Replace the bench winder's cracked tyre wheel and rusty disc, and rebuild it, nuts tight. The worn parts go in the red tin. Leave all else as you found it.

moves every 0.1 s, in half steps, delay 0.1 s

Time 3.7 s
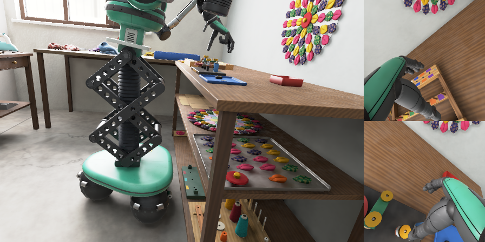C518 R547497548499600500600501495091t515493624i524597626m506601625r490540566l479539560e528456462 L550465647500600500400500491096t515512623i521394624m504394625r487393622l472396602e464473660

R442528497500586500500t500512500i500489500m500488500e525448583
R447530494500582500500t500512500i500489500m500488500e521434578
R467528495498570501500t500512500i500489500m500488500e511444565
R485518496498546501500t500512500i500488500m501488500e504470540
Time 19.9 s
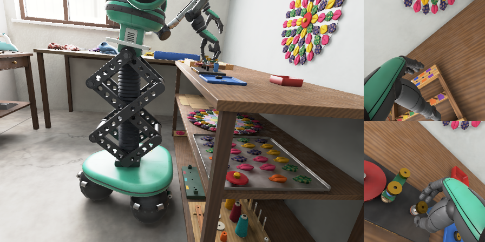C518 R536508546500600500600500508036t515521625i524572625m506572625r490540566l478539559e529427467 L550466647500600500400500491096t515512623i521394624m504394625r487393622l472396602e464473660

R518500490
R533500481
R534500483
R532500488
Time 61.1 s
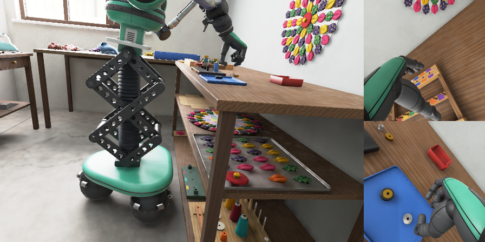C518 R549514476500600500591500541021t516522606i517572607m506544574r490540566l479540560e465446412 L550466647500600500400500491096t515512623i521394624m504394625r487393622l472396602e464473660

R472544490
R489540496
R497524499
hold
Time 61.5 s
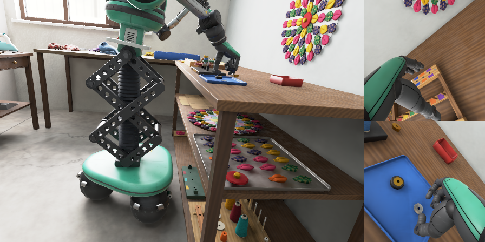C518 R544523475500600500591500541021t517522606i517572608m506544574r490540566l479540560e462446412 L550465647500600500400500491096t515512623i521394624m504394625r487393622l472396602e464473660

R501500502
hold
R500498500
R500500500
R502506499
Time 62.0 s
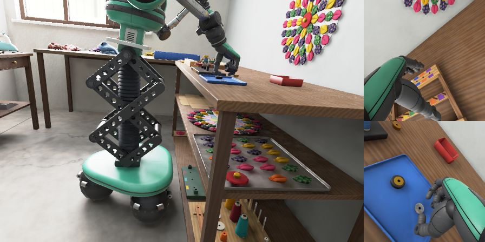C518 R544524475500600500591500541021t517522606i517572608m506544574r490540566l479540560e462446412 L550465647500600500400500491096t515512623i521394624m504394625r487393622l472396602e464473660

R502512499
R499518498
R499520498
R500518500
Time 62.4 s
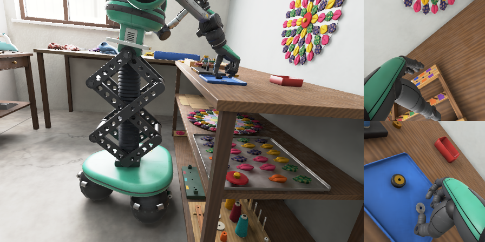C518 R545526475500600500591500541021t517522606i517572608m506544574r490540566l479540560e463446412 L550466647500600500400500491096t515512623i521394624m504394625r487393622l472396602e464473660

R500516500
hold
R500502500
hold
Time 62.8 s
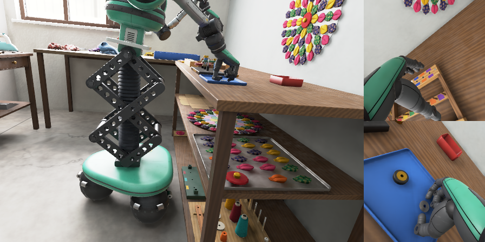C518 R545529475500600500591500541021t517522606i517572607m506544574r490540566l479540560e465446412 L550466647500600500400500491096t515512623i521394624m504394625r487393622l472396602e464473660

hold
R500502500
R500504500
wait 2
R500504500
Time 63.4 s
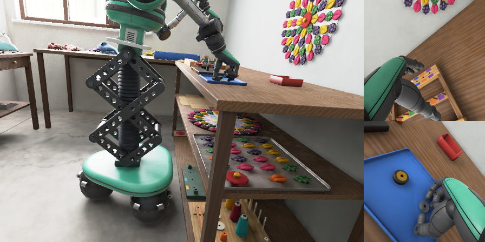C518 R545530475500600500591500541021t517522606i517572607m506544574r490540566l479540560e465446412 L550465647500600500400500491096t515512623i521394624m504394625r487393622l472396602e464473660

R502504499t500502500i500498501
Rt501508500i501493501
Rt501512500i501489501
Rt500504500i500499500
Rt500503499i500497499m500500498r500500498l500500498
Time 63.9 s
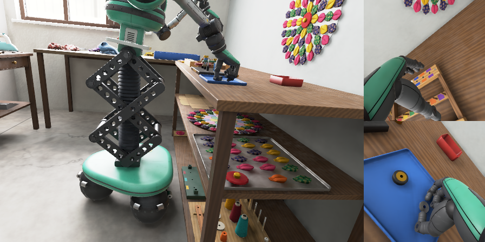C518 R545530475500600500591500541011t517528606i518565607m506544574r490540566l479540560e466446412 L550466647500600500400500491096t515512623i521394624m504394625r487393622l472396602e464473660

Rt501506497i501494496m500500497r500500497
R499504498t501507497i501492496m500500497l501500497
Rt501509497i502490497m500500497r500500497
Rm500500497r500500497l501501498
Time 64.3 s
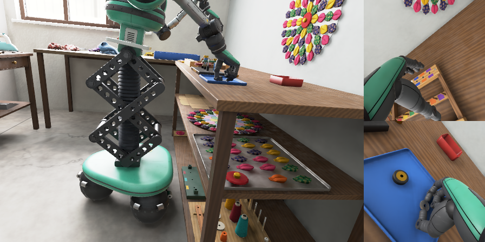C518 R545530475500600500591500541009t517530605i518565606m506544571r490540563l479540557e466446412 L550466647500600500400500491096t515512623i521394624m504394625r487393622l472396602e464473660

Rm500500497l501500498
Rm500500497r500500497l500500498
Ri501490496m500500497l500500498
R497502499
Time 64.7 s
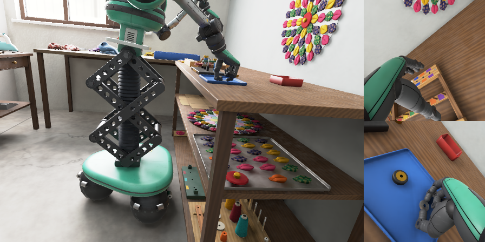C518 R545530475500600500591500541009t518530606i518564607m506544568r490540561l479540555e466446412 L550465647500600500400500491096t515512623i521394624m504394625r487393622l472396602e464473660

Rm500500497r500501497l500501498
R499500498
R499496498
R500490500m500501498r499501499l500501499
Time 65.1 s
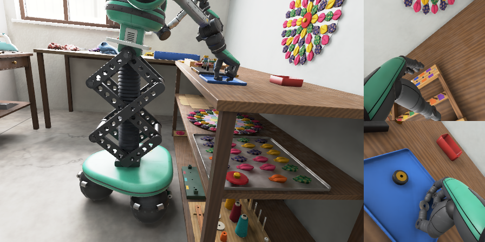C518 R545529475500600500591500541009t518530606i518564607m506544564r490541557l479541552e466446412 L550466647500600500400500491096t515512623i521394624m504394625r487393622l472396602e464473660

R500484500
R500480500
R500476500r500502499l500500499
R498474501
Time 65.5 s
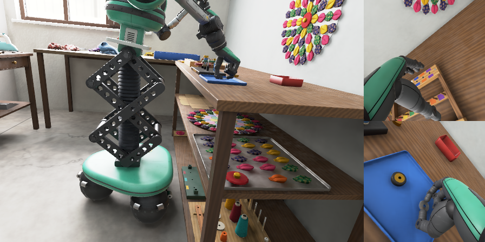C518 R545527474500600500591500541009t518530606i518564608m506545563r490542557l478542552e464446412 L550465647500600500400500491096t515512623i521394624m504394625r487393622l472396602e464473660

R500472500
R500472500
R503472501
R515466509500504500500
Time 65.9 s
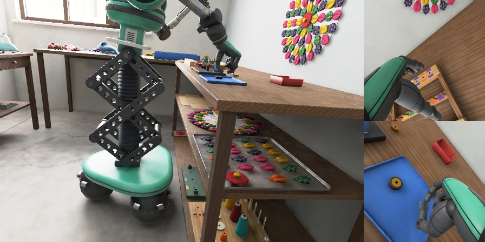C518 R545521475500600500591500541009t518530606i518564608m506545562r490543556l478542551e461446412 L550465647500600500400500491096t515512623i521394624m504394625r487393622l472396602e464473660

R529456522500508500500
R535450550500510500500
R533448577500512500500
R522452597500512500500
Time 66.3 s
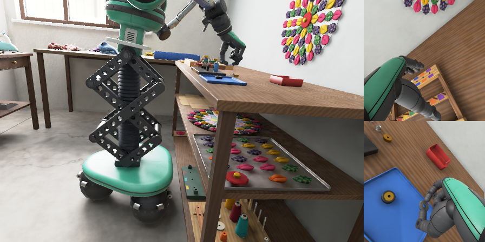C518 R550512480500600500593500536009t518530606i518564608m506545562r490543556l478542551e468444412 L550465647500600500400500491096t515512623i521394624m504394625r487393622l472396602e464473660

R511462606500510500500
R501470608502510499500
R493478610502510499500
R485484611500510500500
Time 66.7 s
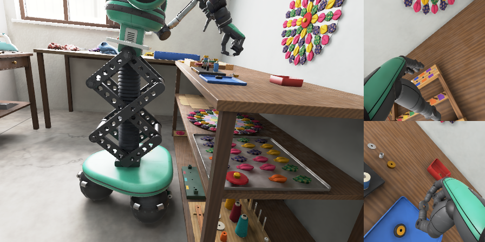C518 R554503502500600500596500528009t518530606i518564608m506545562r490543556l478542551e492439419 L550466647500600500400500491096t515512623i521394624m504394625r487393622l472396602e464473660

R480488611500510500500
R473492610502510499500
R465496606503512501500
R454504600501512502500e576498609
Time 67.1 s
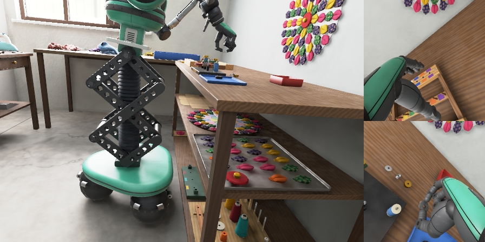C518 R550501526500600500598500521009t518530606i518564608m506545562r490543556l478542551e514437437 L550466647500600500400500491096t515512623i521394624m504394625r487393622l472396602e464473660

R446510591500512500500e563500610
R446514562500512500500
R451518532500510500500
R470522511
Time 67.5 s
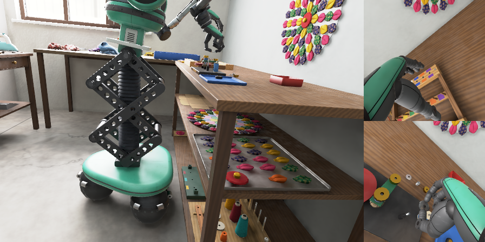C518 R539502545500600500599500511009t518530606i518564608m506545562r490543556l478542551e528437459 L550466648500600500400500491096t515512623i521394624m504394625r487393622l472396602e464473660

R489524500
R499524498
R500522500
R500514500
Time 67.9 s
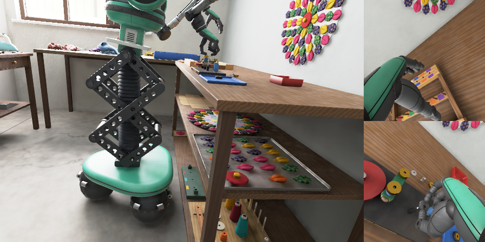C518 R535507546500600500600500509009t518530606i518564608m506545562r490543556l478542551e530441462 L550465647500600500400500491096t515512623i521394624m504394625r487393622l472396602e464473660

hold
hold
hold
R500502500
hold
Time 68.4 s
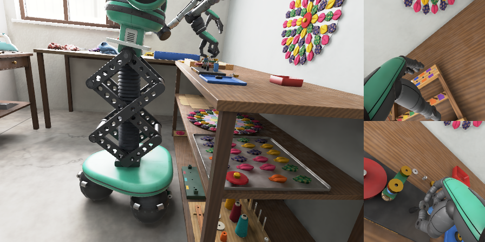C518 R535509546500600500600500509009t518530606i518564608m506545562r490543556l478542551e530442462 L550465647500600500400500491096t515512623i521394624m504394625r487393622l472396602e464473660

R500504500
R502504499
R503504497
R503504497500502500500
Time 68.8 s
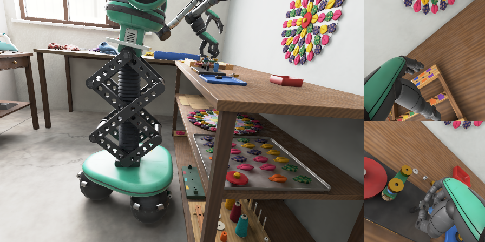C518 R535510546500600500600500509009t518530606i518564608m506545562r490543556l478542551e530442462 L550466647500600500400500491096t515512623i521394624m504394625r487393622l472396602e464473660

R502506499
R500506500t499510495i502490495
R498506501
R498504501
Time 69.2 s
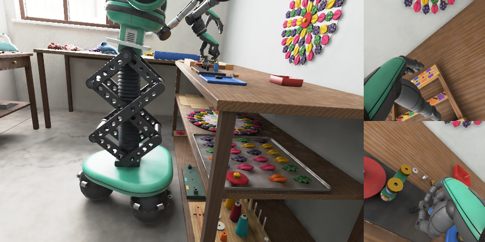C518 R536511546500600500600500508009t518530606i518564608m506545562r490543556l478542551e530443462 L550466647500600500400500491096t515512623i521394624m504394625r487393622l472396602e464473660

R500502500
hold
hold
R499514498e501500502
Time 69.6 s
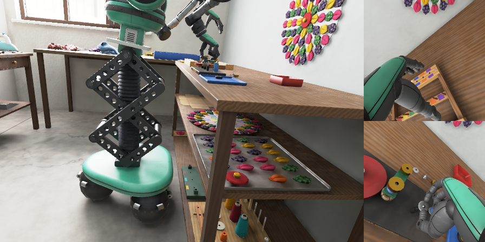C518 R536512546500600500600500508009t516530606i518564608m506545562r490543556l478542551e530443462 L550466647500600500400500491096t515512623i521394624m504394625r487393622l472396602e464473660

R499530498e501510506
R500536500e502516504
R500532500e501516506
R500520500
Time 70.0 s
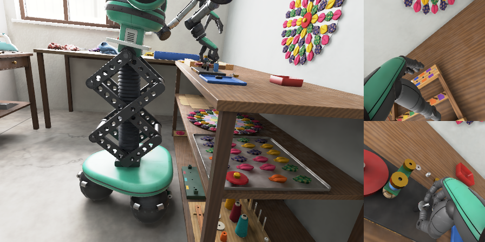C518 R536517546500600500600500508009t516530606i518564608m506545562r490543556l478542551e530445463 L550465647500600500400500491096t515512623i521394624m504394625r487393622l472396602e464473660

hold
Rt502509496
hold
hold
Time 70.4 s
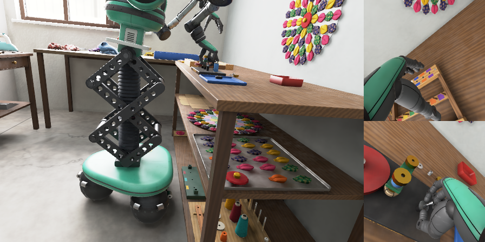C518 R536520546500600500600500508009t516530606i518564607m506545562r490543556l478542551e530446464 L550465647500600500400500491096t515512623i521394624m504394625r487393622l472396602e464473660

R500500500
R500498500t501507497i501492496
Rt500502499i500497499
Rt500499500i500501500
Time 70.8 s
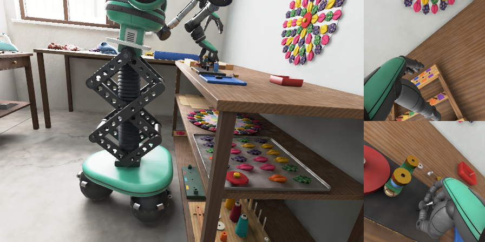C518 R536519546500600500600500509009t517530606i518564607m506545562r490543556l478542551e530446464 L550466647500600500400500491096t515512623i521394624m504394625r487393622l472396602e464473660

hold
Rt499497500i500503500
Rt499495500i499505500m500499502r500499502l500499501
R500498500t500493501i499507500m500499506r500498504l500499504
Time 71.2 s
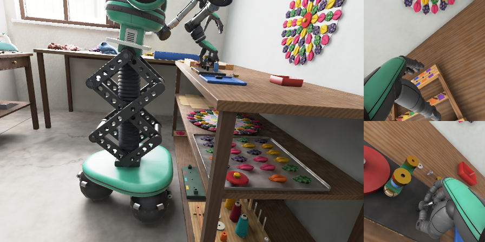C518 R536519546500600500600500508011t516529606i518565607m506545562r490543556l478542551e530446464 L550465647500600500400500491096t515512623i521394624m504394625r487393622l472396602e464473660

Rt500495500m500500507r500496505l500499503
Rt501497500m500500506r500498506l501499505
Rm500500506r500500504l501500503
Rr500501503l500500503
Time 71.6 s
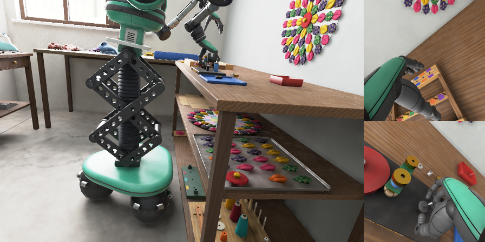C518 R536519546500600500600500508021t516522606i517572607m506544569r490540561l478540555e530446464 L550465647500600500400500491096t515512623i521394624m504394625r487393622l472396602e464473660

Rm500500503r500500502l500500502
Rr500500502
Rm500500501r500500502
Rl501500501
R500496500
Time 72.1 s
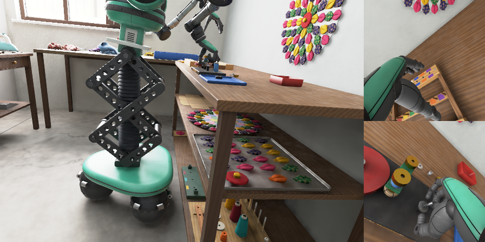C518 R536519546500600500600500508021t517522606i517572607m506544574r490540565l478540558e530446464 L550466647500600500400500491096t515512623i521394624m504394625r487393622l472396602e464473660

R500482500
R499466498l500499501
R499456498
R500450500e499472494
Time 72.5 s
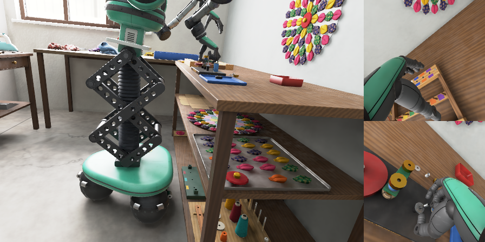C518 R536514546500600500600500508021t517522606i517572607m506544574r490540566l479539559e530444463 L550466647500600500400500491096t515512623i521394624m504394625r487393622l472396602e464473660

R498448501e499468494
R503450503500498500500
R534456514500488500500
R568468525500478500500
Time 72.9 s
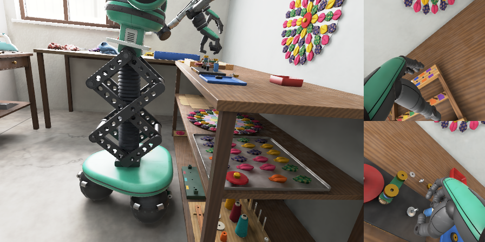C518 R537503547500600500599500510021t517522606i517572607m506544574r490540566l478539560e529439462 L550465647500600500400500491096t515512623i521394624m504394625r487393622l472396602e464473660

R595490537500476500500e501492502
R608512543500476500500e506504519
R609536545500478500500e510518528
R598558540502480499500e511530535
